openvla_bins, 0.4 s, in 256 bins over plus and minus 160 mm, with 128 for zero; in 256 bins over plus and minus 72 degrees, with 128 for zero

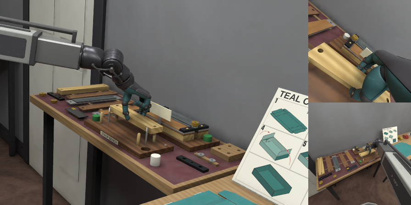R -66 44 1443, -7 95 30, 79 -13 59, 44, tips 14 16 122, 24 75 123, 7 76 123, -8 29 65, -17 31 57. Base. Camera 527, 9 -96 -28

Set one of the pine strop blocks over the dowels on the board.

129 132 129 128 128 128 80 128 128 128 128 128 128 128 128 128 128 128 128 128 128 128 128 128 128
